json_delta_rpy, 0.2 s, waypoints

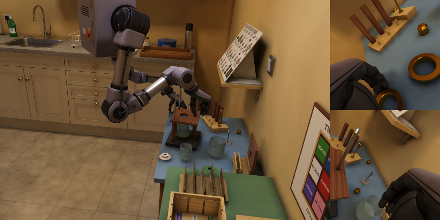R 346 -285 251, 2 -5 -100, 100 2 2, 24, tips 15 27 125, 22 66 125, 5 66 125, -11 40 66, -27 38 60. L 538 210 18, 0 0 -100, -82 57 0, 70, tips 15 -4 125, 24 -89 125, 5 -89 125, -11 -40 66, -27 -37 59. Base. Camera -398 -1255 792, 46 79 -40, 88 -48 5

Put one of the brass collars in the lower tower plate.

{"right": {"position": {"x": 0.0, "y": 0.1, "z": -0.1}, "grip": 0.24, "thumb": {"thumb_x": 0.1, "thumb_y": 0.5, "thumb_z": -0.5}, "index": {"index_x": -0.1, "index_y": 0.1, "index_z": 0.0}, "middle": {"middle_x": 0.0, "middle_y": 0.7, "middle_z": 0.0}, "ring": {"ring_x": -0.2, "ring_y": 0.3, "ring_z": -0.2}, "little": {"little_x": -0.1, "little_y": 0.2, "little_z": -0.4}}, "left": {"position": {"x": -0.1, "y": -0.2, "z": 0.1}, "grip": 0.64, "thumb": {"thumb_x": 0.0, "thumb_y": -3.0, "thumb_z": 0.0}, "index": {"index_x": -1.0, "index_y": 4.7, "index_z": 0.0}, "middle": {"middle_x": 0.0, "middle_y": 4.7, "middle_z": 0.0}, "ring": {"ring_x": -0.3, "ring_y": -0.3, "ring_z": -0.5}, "little": {"little_x": -0.2, "little_y": 0.1, "little_z": 0.0}}, "base": {"forward": -0.1, "left": 0.1, "turn_left": 0.0}}
